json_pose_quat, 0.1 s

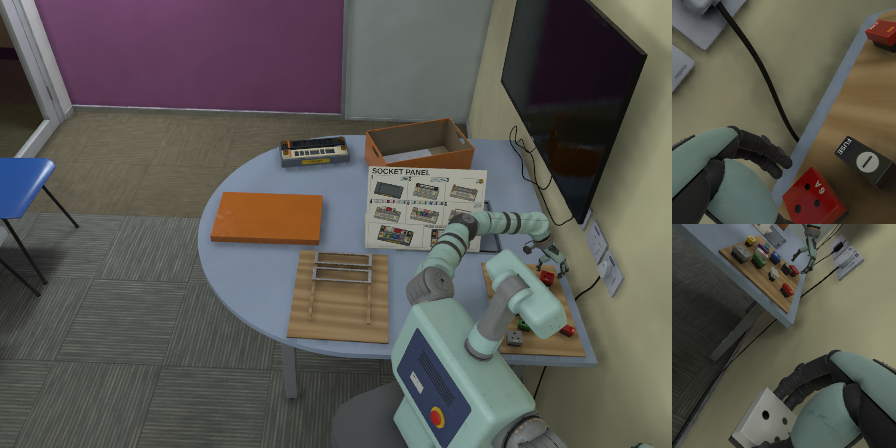R 380 -304 132, 0 -1 -100, 64 77 0, 38, tips 12 10 105, 20 60 105, 5 61 106. L 675 323 58, 0 0 -100, -68 74 0, 55, tips 13 -6 104, 20 -73 106, 5 -74 105. Base. Camera -508 -497 1419, 30 66 -68, 91 -40 2
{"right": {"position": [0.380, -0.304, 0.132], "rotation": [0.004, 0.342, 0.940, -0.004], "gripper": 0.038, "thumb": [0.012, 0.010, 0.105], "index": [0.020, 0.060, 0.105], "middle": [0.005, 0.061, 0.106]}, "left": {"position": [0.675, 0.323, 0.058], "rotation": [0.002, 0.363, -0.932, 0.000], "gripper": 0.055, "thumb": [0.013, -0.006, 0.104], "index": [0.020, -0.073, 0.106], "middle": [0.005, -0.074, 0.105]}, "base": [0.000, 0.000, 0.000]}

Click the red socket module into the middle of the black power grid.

{"right": {"gripper": 0.023, "thumb": [0.016, 0.049, 0.093], "index": [0.018, 0.041, 0.099], "middle": [0.004, 0.041, 0.098]}, "left": {"position": [0.675, 0.323, 0.046], "rotation": [0.000, 0.363, -0.932, -0.004], "gripper": 0.049, "thumb": [0.013, -0.011, 0.104], "index": [0.020, -0.071, 0.106], "middle": [0.005, -0.070, 0.105]}}
